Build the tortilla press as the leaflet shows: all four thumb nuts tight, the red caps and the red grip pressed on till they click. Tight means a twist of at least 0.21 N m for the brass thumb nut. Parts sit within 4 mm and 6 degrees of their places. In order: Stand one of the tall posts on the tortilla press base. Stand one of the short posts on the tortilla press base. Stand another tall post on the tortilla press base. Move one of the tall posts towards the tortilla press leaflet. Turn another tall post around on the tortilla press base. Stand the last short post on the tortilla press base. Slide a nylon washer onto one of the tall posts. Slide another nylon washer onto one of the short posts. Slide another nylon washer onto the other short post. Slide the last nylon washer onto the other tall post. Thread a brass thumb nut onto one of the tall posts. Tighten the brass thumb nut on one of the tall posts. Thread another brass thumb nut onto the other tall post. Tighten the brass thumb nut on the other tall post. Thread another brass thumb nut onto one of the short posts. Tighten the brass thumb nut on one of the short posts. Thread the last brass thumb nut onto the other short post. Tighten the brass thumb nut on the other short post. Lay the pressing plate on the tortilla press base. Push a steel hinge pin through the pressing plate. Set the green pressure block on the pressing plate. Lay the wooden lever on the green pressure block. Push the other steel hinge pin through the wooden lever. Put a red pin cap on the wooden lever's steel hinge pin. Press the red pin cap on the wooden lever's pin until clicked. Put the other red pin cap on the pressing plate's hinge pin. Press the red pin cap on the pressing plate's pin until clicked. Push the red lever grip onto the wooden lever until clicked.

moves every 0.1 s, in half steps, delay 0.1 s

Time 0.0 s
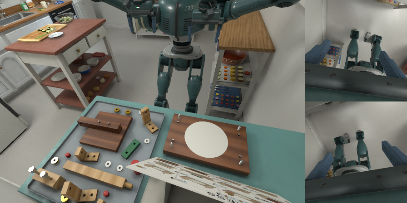C545 R479576450499600500405499532110e420534494 L551585430500600499405500532110e625544426

hold
B500499502
B501497508
B502495516
B504492523
B505489531
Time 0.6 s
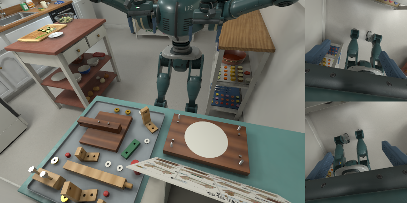C545 R480576448499600500404499528110e419534489 L553585430500600499404500527110e626544430

B506486538
B507484545
B508482552
B509479558
B510478563
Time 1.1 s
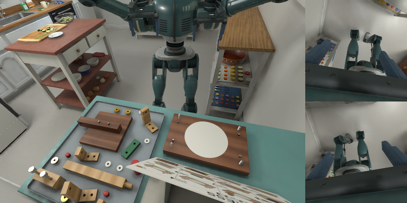C545 R483576437499600500401499510110e416534467 L558585433500600499400500510110e631544446

B511476567
B511475571
B512474575
B513473578
B513472580
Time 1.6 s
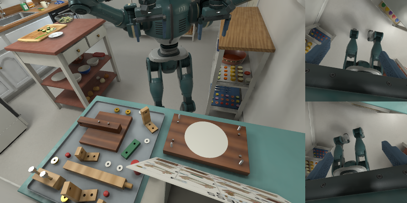C545 R492576423499600500402499482110e419534433 L565585439500600499402500482110e631544472

B513472582
B514471582
B514471581
B513472580
B513473579
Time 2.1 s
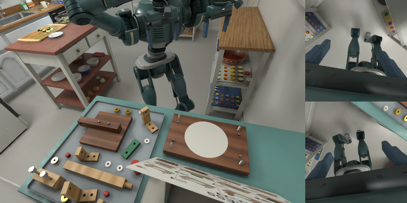C545 R506576410499600499412499453110e434534397 L571585448500600499412500452110e624544500

B513473577
B512474574
B511476570
B510478565
B509479560
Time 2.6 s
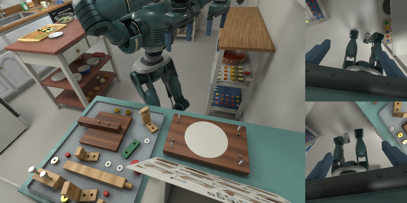C545 R522576403499600499428499430110e456534371 L574585458500600499429500430110e610544521

B509481554
B508483548
B506485541
B505488534
B504490527
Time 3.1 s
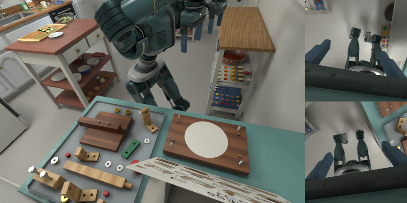C545 R533576401500600499441499419110e473534357 L574585464500600499442500419110e599544533

B503493520
B501496512
hold
hold
hold
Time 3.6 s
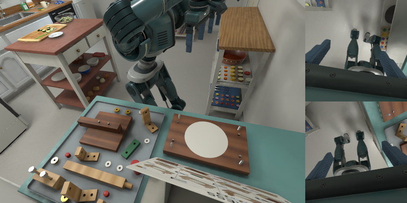C545 R535576401500600499445499417110e478534355 L574585465500600499445500416110e596544535

hold
R483494489502506501495
R464492478501514503484
R445514466501524503500
R432542457503530504486
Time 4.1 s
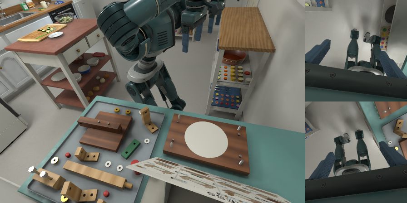C545 R528577396498600500436499423094e470537352 L574585465500600499445500416110e596544535

R433550456504534504500e418548475
R437546460506536505493e421546483
R443542465504536504500
R448540470504536504493
R452536470505536503500
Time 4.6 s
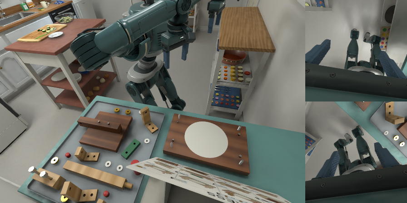C545 R511590385496600506414499449072e449551347 L574585465500600499445500416110e596544535

R456534472505536503495
R457532474505536503500
R460530476505536503495
R463528475505536503500
R465528476505534503495
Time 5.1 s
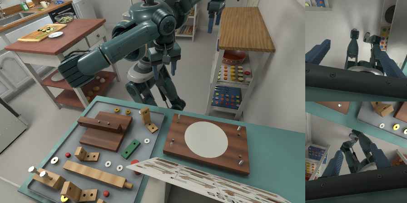C545 R500598378497599512402500481062e433565349 L574585465500600499445500416110e596544535

R466526479506534501500
R468526480506536501496
R468524480506536501500
R469524481505536498495
R472524480505536498500
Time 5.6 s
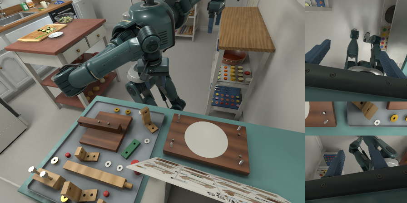C545 R491605372503598519401500515048e419578356 L574585465500600499445500416110e596544535

R472522480505536498496e465546534
R474522480505536498500e470546534
R476522481505536498497e466536537
R475522483505536498500e464520540
R476520481505536498496e461508543
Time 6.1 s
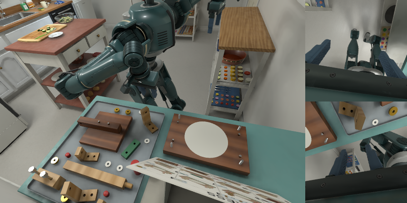C545 R483612367512597521412500548041e409588366 L574585465500600499445500416110e596544535

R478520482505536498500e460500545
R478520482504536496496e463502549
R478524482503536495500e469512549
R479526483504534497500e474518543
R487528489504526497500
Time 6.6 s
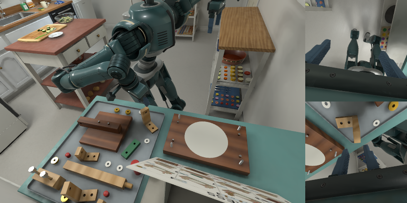C545 R477618362522595520434500575033e400591379 L574585465500600499445500416110e596544535

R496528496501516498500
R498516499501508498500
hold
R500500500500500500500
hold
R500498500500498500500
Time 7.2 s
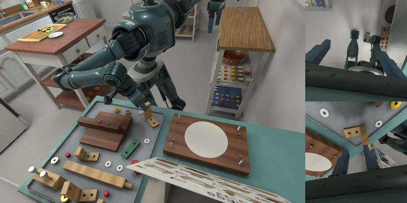C545 R476622362525595519440500580033e398592382 L574585465500600499445500416110e596544535

R500486500500492500500
R501476503500484500500
R504478504500474500500
R504488506500466500503
R504494506500464500500
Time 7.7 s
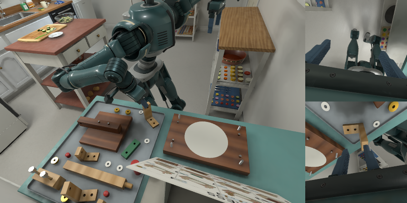C545 R477617362521595523426500567036e400590378 L574585465500600499445500416110e596544535

R504498506500464500500
R505500507498464499500
R503502508498464499503
R503502508500464500500
R504502506500464500500
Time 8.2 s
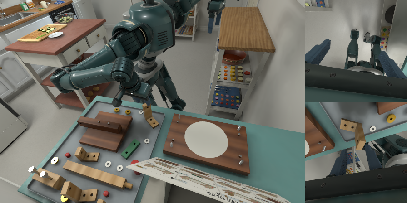C545 R478617364512595529407500538039e403586372 L574585465500600499445500416110e596544535

R504502504500464500500
R504500506500462500504
R502500505500464500500
R503502504498464499500
R503502504498464499500
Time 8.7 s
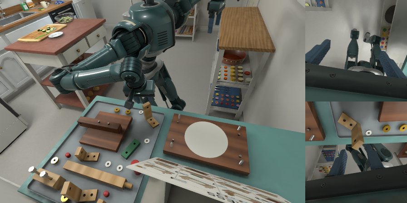C545 R479618366501595531400501500043e407583367 L574585465500600499445500416110e596544535

R504502506499464502503
R504502506499464502500e520496478
R503502504500464500500
R503502504500464500500
R504502504500464500503
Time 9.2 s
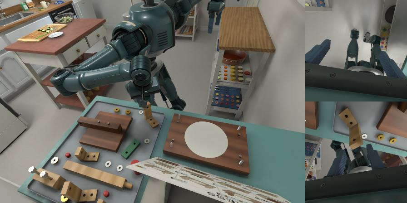C545 R480618367490595529405500469046e412581362 L574585465500600499445500416110e596544535

R504506506500462500500
R501510507500464500500
R499516506498474499500
R497518505498484499500
R498512504501492498500
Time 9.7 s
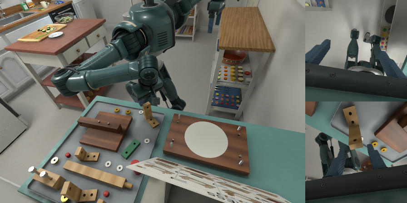C545 R480621369483595525417500444049e415579359 L574585465500600499445500416110e596544535

hold
R500500500500500500500
hold
R499502502
R498516504
R496530507
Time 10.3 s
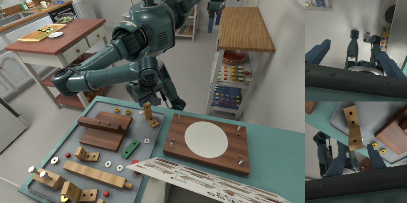C545 R480623369483595525418500443049e415579359 L574585465500600499445500416110e596544535

R495544511
R491550513
R492540512
R495524506
R499510502
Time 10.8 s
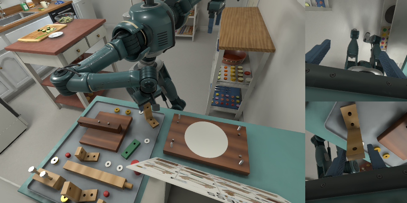C545 R478633372483595525418500443049e413580361 L574585465500600499445500416110e596544535

hold
hold
R500500500500502500460
R500500500500502500460
R500500500500500500460
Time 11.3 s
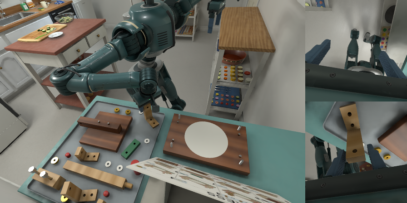C545 R478634372483595525418500443041e413580361 L574585465500600499445500416110e596544535

R500500500500500500463
hold
hold
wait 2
R507478495500506500500
R516456490500514500500
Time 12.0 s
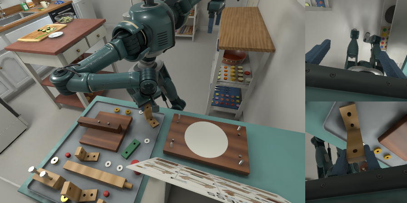C545 R478634372483595526417500444035e413580361 L574585465500600499445500416110e596544535

R529454483500524500500
R539462475500532500500
R545468471502534501500
R545474471500534500500
R545478471500536500500
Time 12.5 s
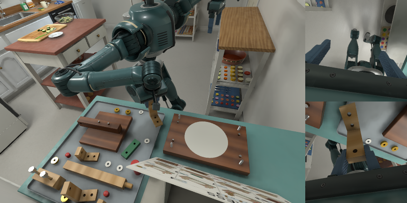C545 R488623366490595529405500467035e420577356 L574585465500600499445500416110e596544535

R545476473500536500500
R544476470500536500500
R544478470500536500500
R545478471500536500500
R545478471500536500500e529482487
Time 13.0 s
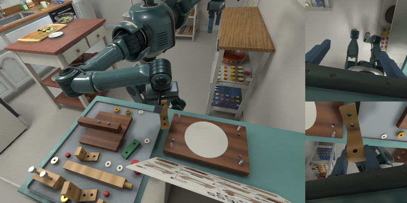C545 R500617358500595531400500502035e427574351 L574585465501600499445500416110e596544535

R545480471500536500500e526482488
R543486472500534500500e525486490
R531500477500524500500e516490495
R520510486498516499500
R510508494
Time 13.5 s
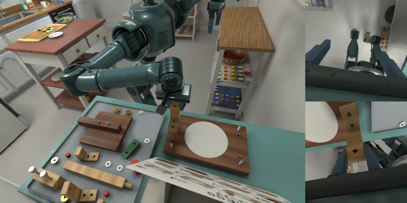C545 R511614351509595530405499530035e433570348 L574585465500600499445500416110e596544535

R503504499500502500500
hold
hold
hold
R498504499
R498508499
